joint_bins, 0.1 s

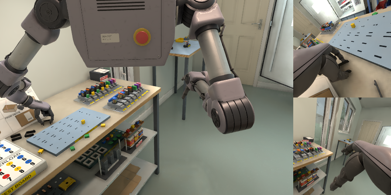R joints -46 11 139 17 -26 17, 316 -239 211, 45 38 -81, 89 -17 42, 96, tips 15 -12 123, 26 105 124, 5 106 125, -16 106 122, -40 102 103. L joints -5 47 69 91 -66 -90, 337 514 18, 1 -2 -100, -52 86 -2, 18, tips 14 -23 124, 22 -69 126, 5 -44 66, -12 -41 58, -27 -38 54. Torso joints 641. Base. Camera -698 -74 655, 90 2 -44, 1 -100 -3

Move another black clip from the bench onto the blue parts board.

128 128 128 128 128 129 255 128 128 128 128 128 128 128 128 128 128 128 128 128 128 128 121 132 140 130 135 140 9 128 128 128 128 128 128 128 128 127 128 128 128 128 128 128 128 128 128 128
